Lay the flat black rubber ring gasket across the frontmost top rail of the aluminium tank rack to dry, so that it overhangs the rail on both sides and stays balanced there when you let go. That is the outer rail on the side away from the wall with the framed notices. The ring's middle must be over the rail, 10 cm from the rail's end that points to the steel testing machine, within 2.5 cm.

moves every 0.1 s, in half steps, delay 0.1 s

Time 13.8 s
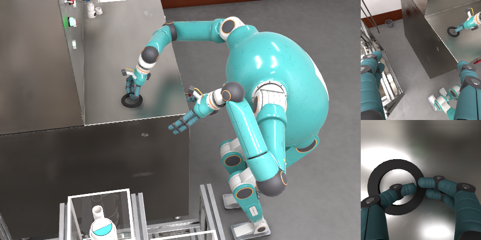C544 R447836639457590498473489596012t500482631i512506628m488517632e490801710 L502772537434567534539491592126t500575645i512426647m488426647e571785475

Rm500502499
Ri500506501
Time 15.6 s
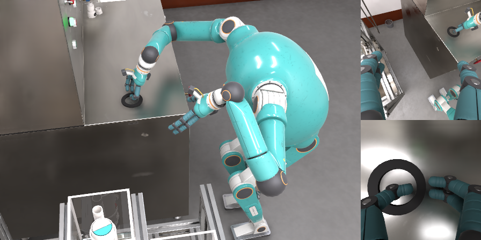C544 R447835639457590499473489596025t500479630i512520630m488521631e490800710 L502773538435568535539491591126t500574646i512427647m488427647e571785475

R499458506t500489500i500511500m500510500 L491516518505508493500t500488500i500512500m500512500
R498448513500502500500i500509500e494460509 L485524527506510491500t500490500i500511500m500511500
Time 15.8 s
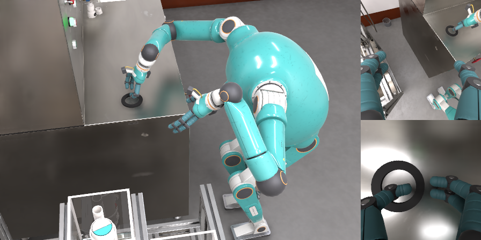C544 R447832639457590499473489596030t500476630i512523631m488523631e490799710 L502774539437568537541489591114t500566646i512435647m488435647e571785475

R497440529500506500500e498442523 L478532536510512486500t500493500i500511500m500511500
R498436547500510500500e509434539 L476536545513516481500t500495500i500511500m500511500
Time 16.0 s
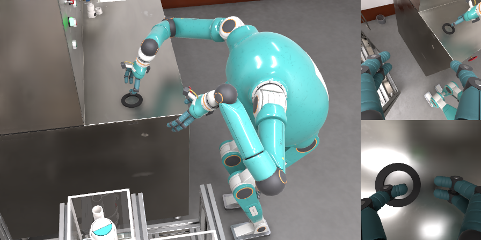C544 R446825642457590500475488596044t500469630i512530631m488530631e489792712 L499778543443570543545483588100t500560646i512443647m488443647e570783475

R497446564500512500500e521436549 L473538552516516479500t500495500i500511500m500511500
R496460576500514500500e533450557 L469536552516514479500t500494500i500511498m500511498
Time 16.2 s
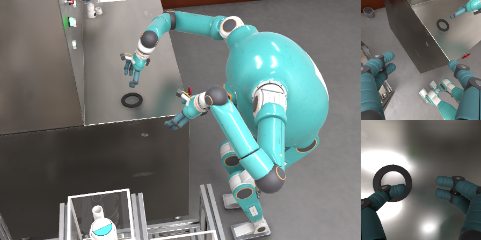C544 R446818649457590502479488597046t500468630i512531631m488530631e492785717 L497782549452572550549474583090t500557646i512450647m488450647e568779475

R497474584500516498500 L468532548516510479500t500492499i500511493m500511493e469462506
R499482586500514498500 L469526544515506481500t500492500i500512488m500512488e457484508
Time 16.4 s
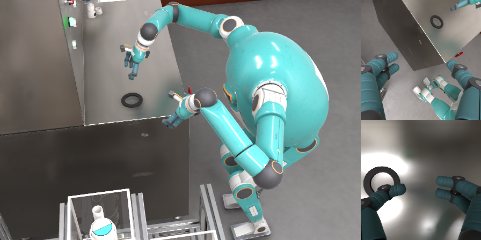C544 R446815658457590504485489598046t500468630i512531631m488531631e496781724 L493786555461573556550465580078t500553646i512457645m488457645e565775475

R499488584500514500500 L464528547514506479500t500491498i500512486m500512486e430512515
R498492580500514500500 L457532555514504475500t500491494i500511490m500511490
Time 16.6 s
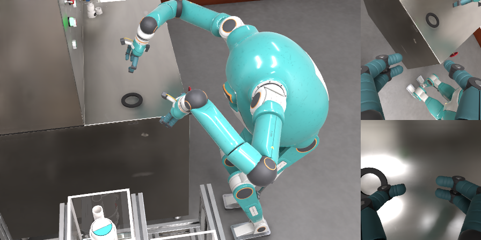C544 R445814667458590506490489599046t500468630i512531631m488531631e501778730 L490789560468572561549457576065t500548645i512466636m488466636e558776477

R496498570500510500500 L449536566511502472500t500491491i500510495m500510495
R496498558500508500500 L445538575507500472500t500490488i500503498m500503498
